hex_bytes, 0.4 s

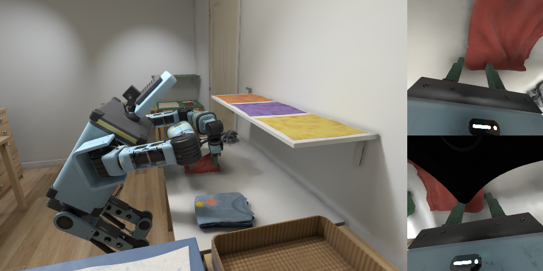R -76 535 1105, 27 93 25, 17 21 -96, 51. L 49 538 1129, 0 98 21, -16 -21 96, 51. Base. Camera 598, 0 33 95, 100 1 0

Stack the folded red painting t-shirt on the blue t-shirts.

7E08168748008008008A47FF7E98788008008008A6800800800
